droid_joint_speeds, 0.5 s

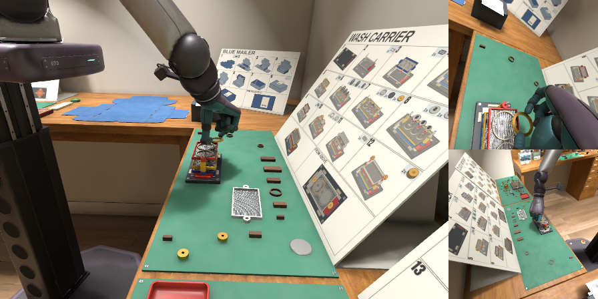R joints 36 63 34 95 17 27 -105, 534 28 951, 0 0 -100, 32 95 0, 21, tips 17 22 106, 17 71 108, 6 45 64, -10 42 58, -22 41 52. Torso joints 856. Base. Camera 690 -547 1186, -21 89 -39, 97 24 3

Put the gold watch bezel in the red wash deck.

[0.06, 0.04, 0.03, 0.09, 0.01, -0.14, -0.03, 0.94, 0.000, 0.000, 0.000, 0.000, 0.000, 0.000, 0.000, 0.000, 0.000, 0.000, 0.000, 0.000, 0.000, 0.000, 0.000, 0.000, 0.000, 0.000, 0.000]
